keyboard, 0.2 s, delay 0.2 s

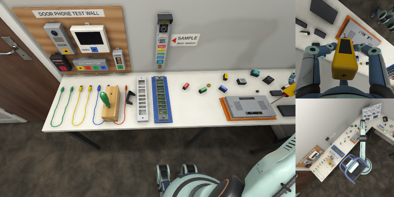R 677 477 352, 1 100 1, -100 1 -7, 39, tips 0 -29 144, 21 18 144, -26 8 146. Base. Camera 682, 0 85 52, 100 0 0

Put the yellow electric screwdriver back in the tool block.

> a2 r18 x15 thumb 0 -1 1
